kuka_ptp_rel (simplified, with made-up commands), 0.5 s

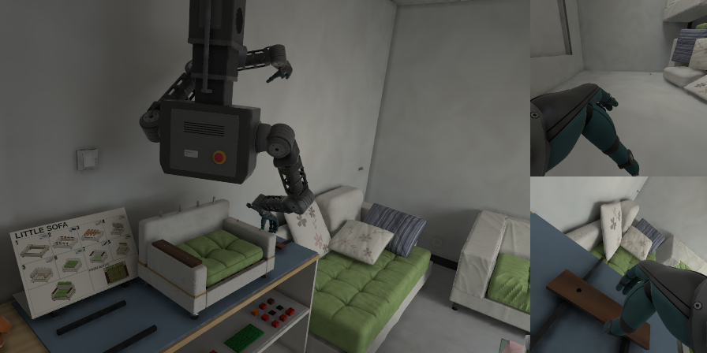R joints 29 21 -61 72 -1 -65 84, 549 -156 86, -2 0 -100, 90 -44 -2, 60, tips 15 9 125, 21 84 126, 4 84 125, -13 84 122. L joints 133 -8 -84 68 57 -89 20, 530 -138 911, 67 51 -54, -71 65 -27, 96, tips 15 12 123, 21 -106 124, 4 -106 125, -13 -107 122. Torso joints 585. Base. Camera -1220 -429 864, 95 17 -25, 20 -98 9

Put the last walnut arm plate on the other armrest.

R: PTP_REL {A1 -0.06, A2 -1.65, A3 -0.09, A4 -3.52, A5 -1.49, A6 1.49, A7 1.36}
R: GRIP(59.6)
L: PTP_REL {A1 0.00, A2 0.03, A3 0.00, A4 0.05, A5 0.00, A6 -0.01, A7 0.00}
